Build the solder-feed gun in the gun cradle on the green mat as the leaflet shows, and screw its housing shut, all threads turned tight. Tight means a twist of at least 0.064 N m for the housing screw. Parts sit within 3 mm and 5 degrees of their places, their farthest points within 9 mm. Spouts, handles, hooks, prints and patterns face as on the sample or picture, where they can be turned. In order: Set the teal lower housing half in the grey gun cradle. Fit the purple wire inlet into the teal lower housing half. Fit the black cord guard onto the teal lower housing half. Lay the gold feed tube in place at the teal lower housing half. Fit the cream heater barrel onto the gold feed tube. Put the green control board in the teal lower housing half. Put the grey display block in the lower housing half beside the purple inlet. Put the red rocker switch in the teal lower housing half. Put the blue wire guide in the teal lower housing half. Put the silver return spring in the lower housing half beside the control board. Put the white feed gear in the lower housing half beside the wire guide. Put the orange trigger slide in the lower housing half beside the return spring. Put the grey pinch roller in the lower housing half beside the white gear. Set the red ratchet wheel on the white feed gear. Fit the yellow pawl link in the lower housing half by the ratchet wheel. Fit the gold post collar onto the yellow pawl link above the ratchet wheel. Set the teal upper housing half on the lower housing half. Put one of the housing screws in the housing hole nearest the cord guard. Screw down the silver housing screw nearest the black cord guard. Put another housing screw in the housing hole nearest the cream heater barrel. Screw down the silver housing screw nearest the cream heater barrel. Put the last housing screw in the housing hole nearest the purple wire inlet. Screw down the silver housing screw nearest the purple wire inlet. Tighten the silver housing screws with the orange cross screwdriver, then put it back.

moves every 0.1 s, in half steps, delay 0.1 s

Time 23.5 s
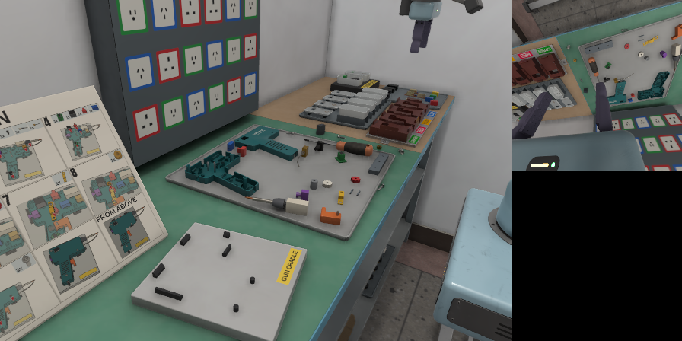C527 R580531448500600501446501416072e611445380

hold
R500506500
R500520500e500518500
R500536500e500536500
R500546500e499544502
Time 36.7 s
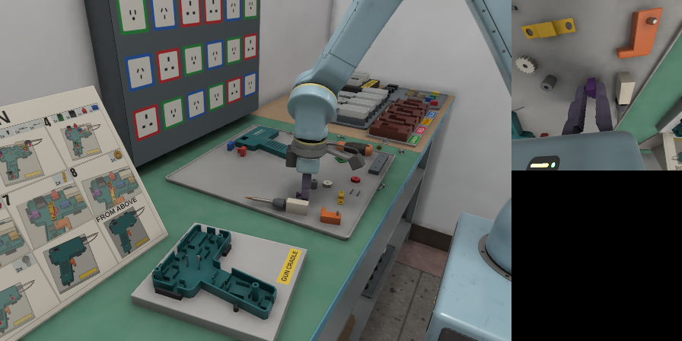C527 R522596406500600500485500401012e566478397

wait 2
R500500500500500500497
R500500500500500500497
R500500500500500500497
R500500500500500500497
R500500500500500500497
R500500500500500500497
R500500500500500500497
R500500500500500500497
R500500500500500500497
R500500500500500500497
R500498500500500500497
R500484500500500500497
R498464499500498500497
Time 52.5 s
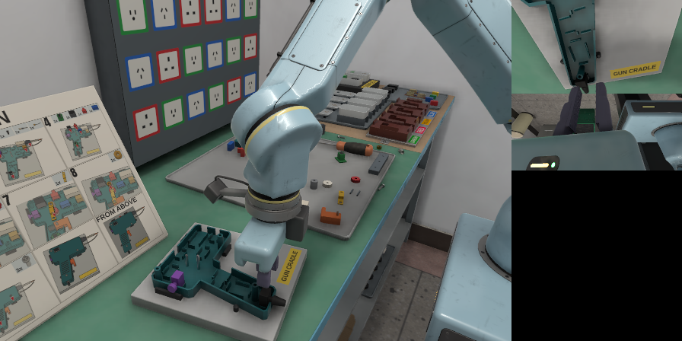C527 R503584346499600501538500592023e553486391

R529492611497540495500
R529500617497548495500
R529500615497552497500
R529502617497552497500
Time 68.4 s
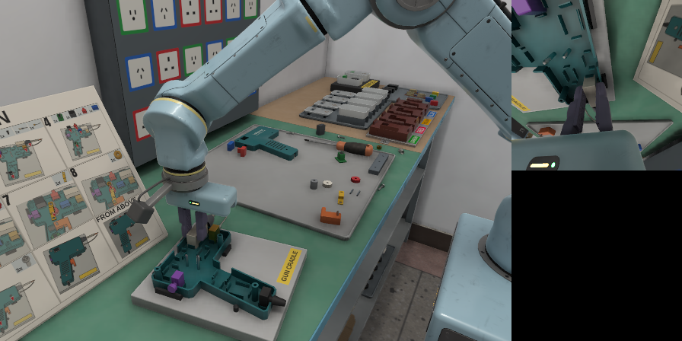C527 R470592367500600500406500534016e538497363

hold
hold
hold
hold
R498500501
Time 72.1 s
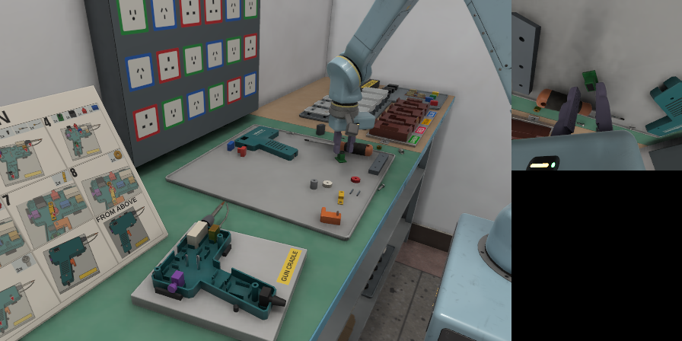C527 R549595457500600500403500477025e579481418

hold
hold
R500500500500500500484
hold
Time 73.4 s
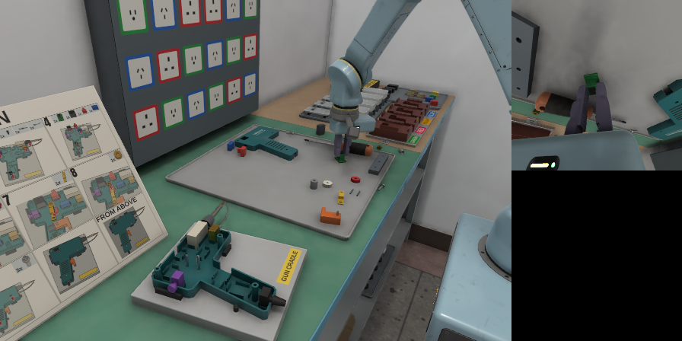C527 R549596457500600500403500476012e579481418

R499456498
R491428481500496500500
R479418461500490500500
R463436428500482500500
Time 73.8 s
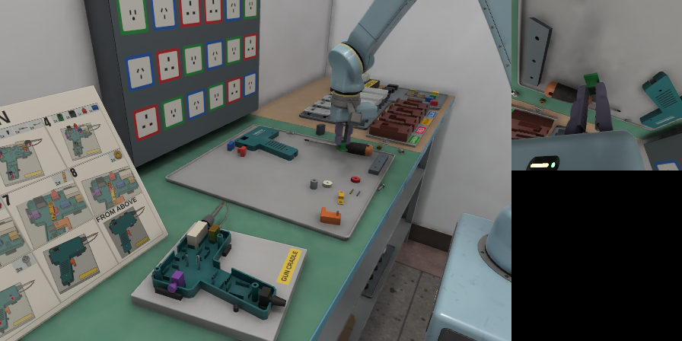C527 R547583453500600501404500473012e584474409

R449470402500476500500
R443492388500472500500
R443498386500470500500
R441500385500468500500
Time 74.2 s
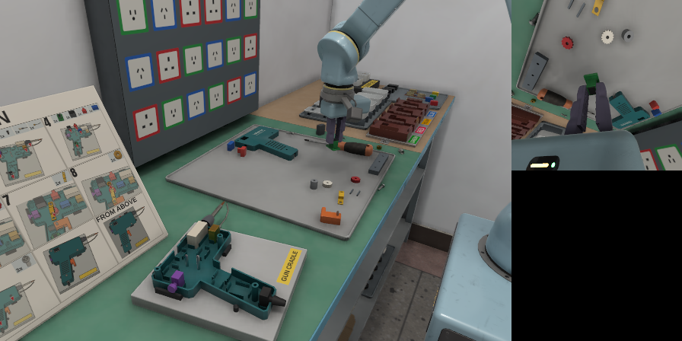C527 R536579431500600501411500455012e583470397

R441500385498468499500
R443500388498470499500
R443500388500470500500
R441500385500470500500
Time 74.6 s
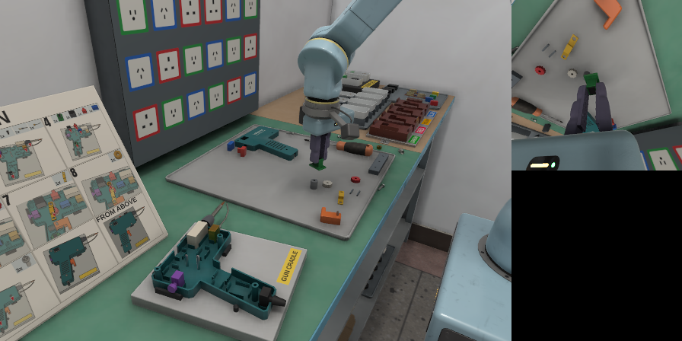C527 R522579402500600501426501433012e578469388

R443500388499470502500e472506474
R443500388499470502500
R442500390498470499500
R443500388498470499500
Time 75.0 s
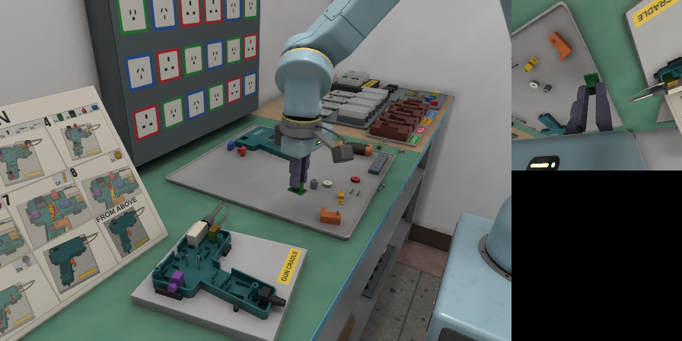C527 R510579378500600500443500418012e571471381

R441500385500470500500
R442500383500470500500
R443502388500472500500
R444506392499476502500
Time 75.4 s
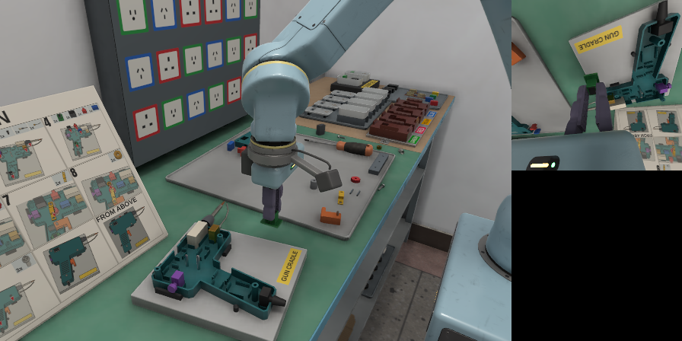C527 R499579356500600501460501408012e560477372

R450514400499484502500
R463522428
R477526455500498500500
R490516483
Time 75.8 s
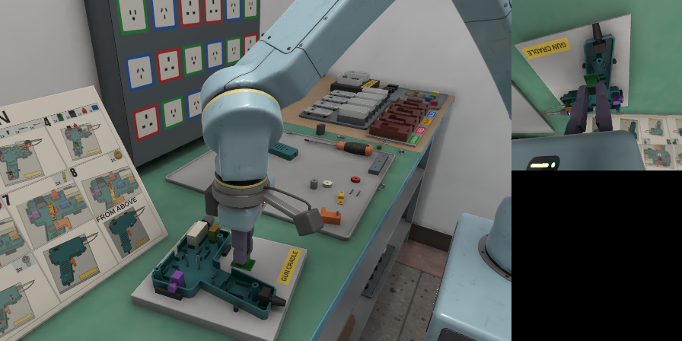C527 R491583339499600501467500406012e552483365

R499506498
hold
hold
R500506500498500499500
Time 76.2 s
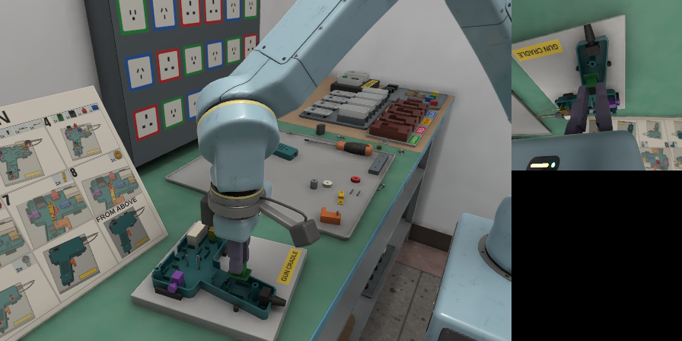C527 R491583339499600501467500406012e551484364

R500514500
R500524500
R500528500
R500526500
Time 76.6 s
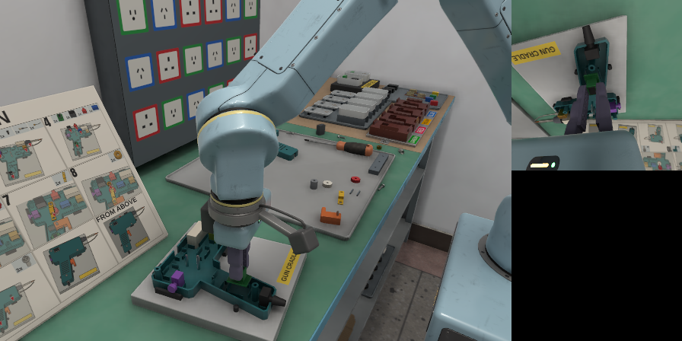C527 R491588339499600500467500406012e549486365

R500522500
R500516500
R500512500
R500508500
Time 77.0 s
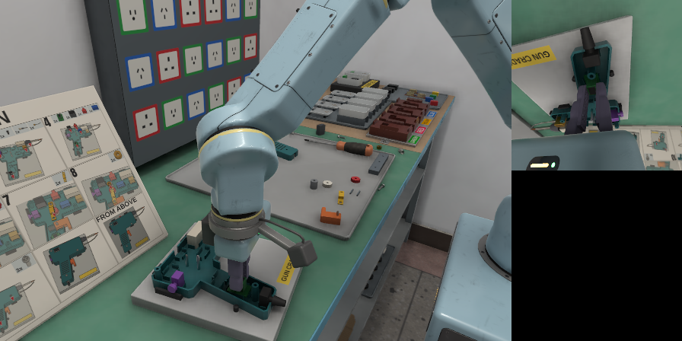C527 R491592339499600500467500406012e547487364

hold
hold
R500500500500500500510
R500500500500500500507
hold
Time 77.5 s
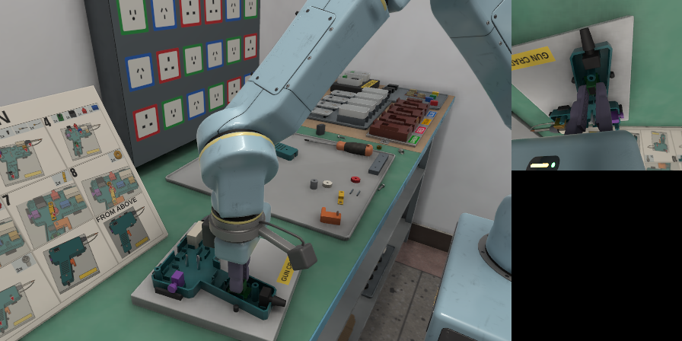C527 R491592339499600500467500406017e547487364

hold
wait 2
R499500498
R497496495
R499480498
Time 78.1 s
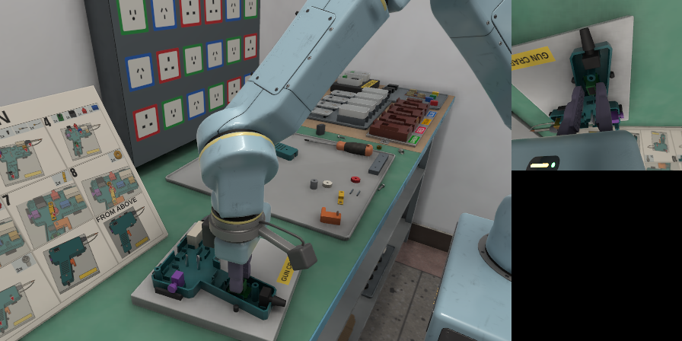C527 R490592338499600500467500406019e547487364

R504462509
R515458543500498500500
R528464580500494500508
R536480605500488500500
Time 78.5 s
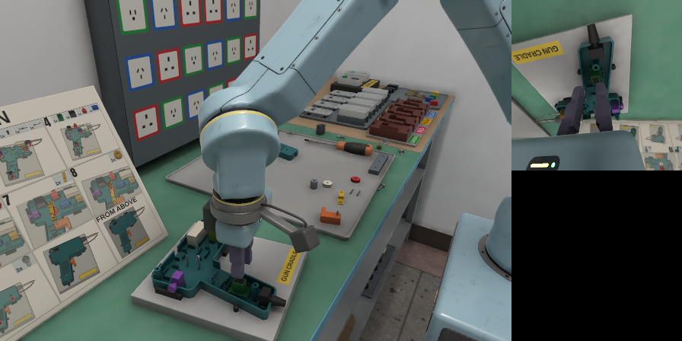C527 R493585344499600500468500405019e553482369

R540492614500484500500
R541500618501482498500
R542500617500478500500
R542500617500478500500
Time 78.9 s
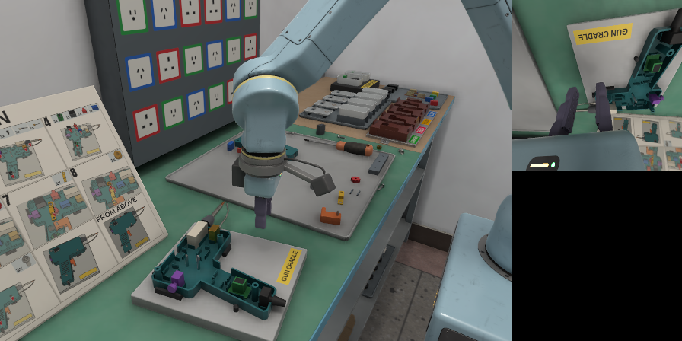C527 R501583369500600500480500402027e562477382

R542500617500478500500
R540502616500478500500
R542502617502476501500e535498563
R542500617502476499500
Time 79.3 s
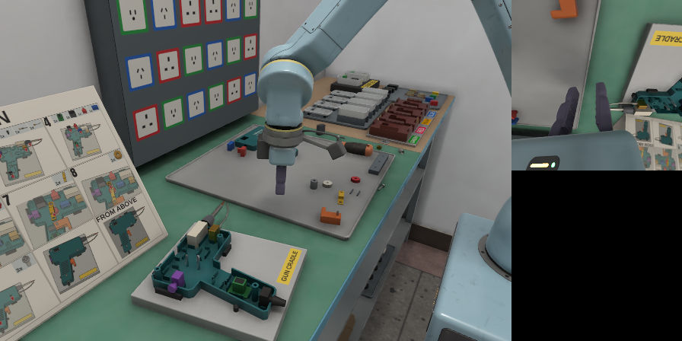C527 R510583395499600500497500400027e569475395

R541500618500478500500
R540500616500478500500
R541500618500478500500
R542500617500478500500
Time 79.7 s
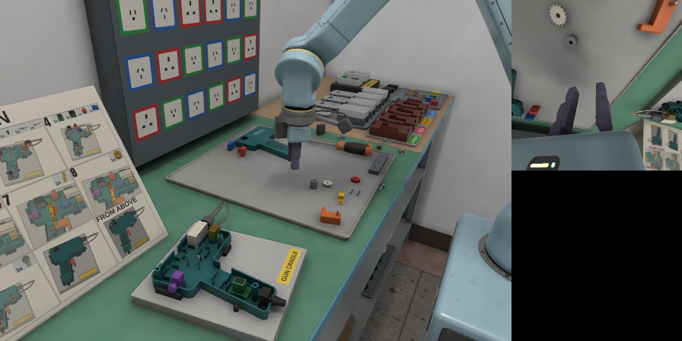C527 R519583424500600500516500401027e577477408

R542502617500478500500
R542500617502476501500
R542500617502476501500
R540500614500478500500
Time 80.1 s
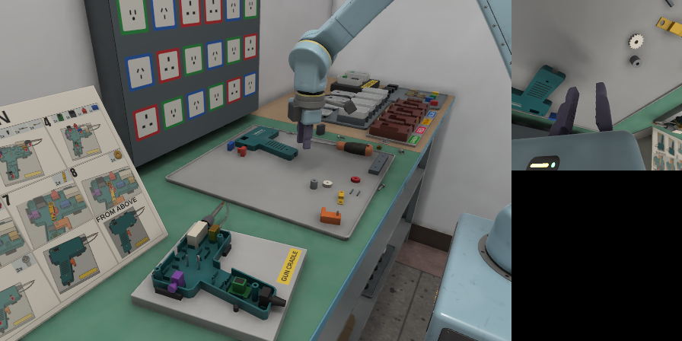C527 R528583449500600501533501406027e584480420

R541502618500478500500
R541500618500476500500
R542500617500478500500
R541500618500480500500
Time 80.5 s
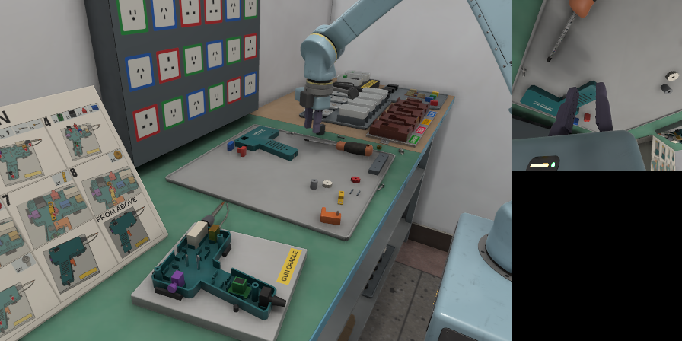C527 R536583471500600500547500411027e591487433

R542504617502480501500
R539516610502484501500
R534528598500490500500
R523536568
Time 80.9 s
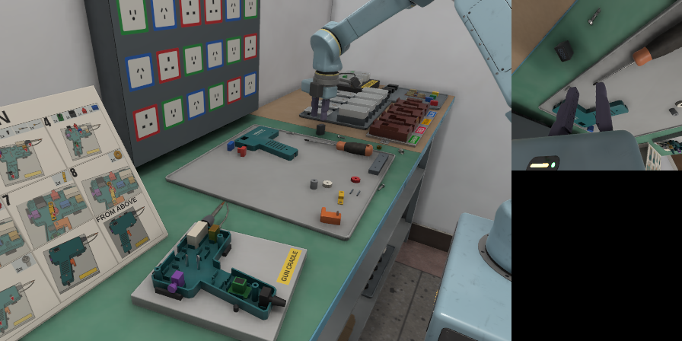C527 R544585496500600500557500418027e595498445

R513536537
R505522514
R501508502
hold
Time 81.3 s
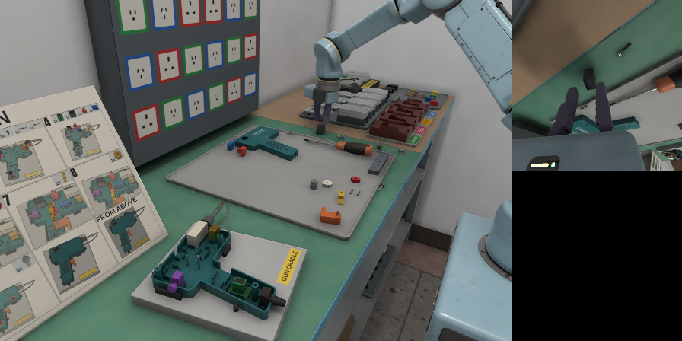C527 R547591503500600500558500419027e595503449

hold
R498512501502498499500
R497522503
R497528503
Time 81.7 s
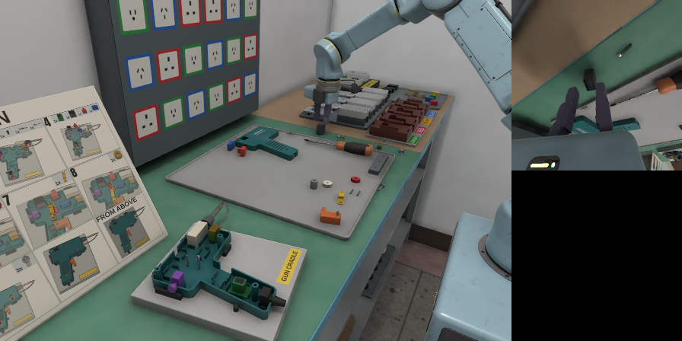C527 R547594504501600501559501419027e594504449

R498524501
R498514501
hold
R500500500
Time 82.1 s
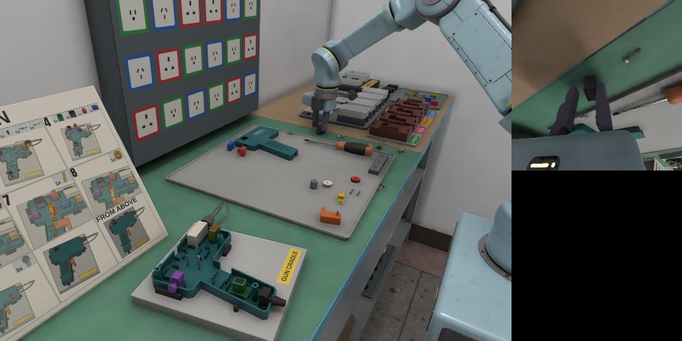C527 R546597504501600501559501419027e593506450

R500500500500500500483
hold
hold
hold
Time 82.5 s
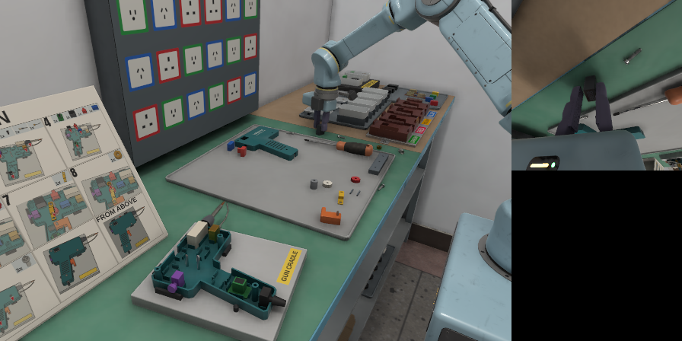C527 R546597504501600501559501419014e593506450

hold
R500500500500500500495
hold
hold
